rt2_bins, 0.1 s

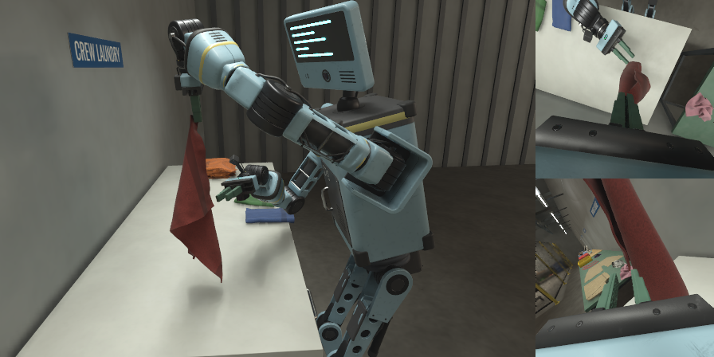R 441 99 1115, 49 87 -6, 84 -49 -23, 24. L 497 138 1363, -3 -17 -98, -3 98 -17, 3. Base. Camera 356 1134 1489, -4 -95 -29, -100 5 -2

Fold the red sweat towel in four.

0 130 131 128 129 129 127 200 128 128 128 128 128 128 254 128 128 128
